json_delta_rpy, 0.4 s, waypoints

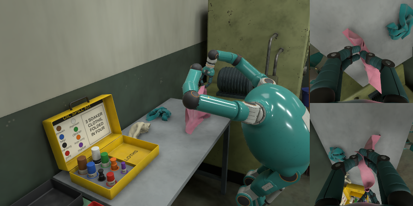R 475 -98 1092, 25 5 -97, -97 1 -25, 0, tips 0 -4 146, 12 3 147, -12 4 146. L 465 150 1058, 24 -10 -97, 83 -49 26, 0, tips 0 5 141, 12 -10 145, -12 -10 145. Base. Camera -196 1475 1643, 54 -76 -37, -83 -56 -6

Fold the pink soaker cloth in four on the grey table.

{"right": {"position": {"x": 32.6, "y": 1.2, "z": -9.5}, "rotation": {"roll": 0.0, "pitch": -0.1, "yaw": 0.0}, "thumb": {"thumb_x": 0.0, "thumb_y": 32.4, "thumb_z": -22.8}, "index": {"index_x": 0.0, "index_y": -26.6, "index_z": -16.5}, "middle": {"middle_x": 0.0, "middle_y": -23.5, "middle_z": -14.6}}, "left": {"position": {"x": 36.1, "y": 0.8, "z": -11.6}, "rotation": {"roll": 0.0, "pitch": -0.2, "yaw": 0.0}, "thumb": {"thumb_x": 0.0, "thumb_y": -21.4, "thumb_z": -13.2}, "index": {"index_x": 0.0, "index_y": 19.9, "index_z": -10.8}, "middle": {"middle_x": 0.0, "middle_y": 21.9, "middle_z": -11.3}}, "base": {"forward": 0.1, "left": 0.0, "turn_left": 0.0}}
